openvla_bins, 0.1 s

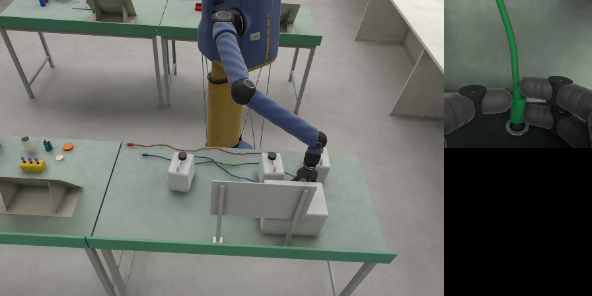R 440 235 1888, -6 76 65, 100 9 -2, 8, tips 0 -17 158, 15 10 159, -15 16 160. Base. Camera 1577, 5 -69 -73

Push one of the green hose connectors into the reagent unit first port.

128 129 126 128 124 124 0 128 128 128 128 128 128 128 128 128 128 128 128
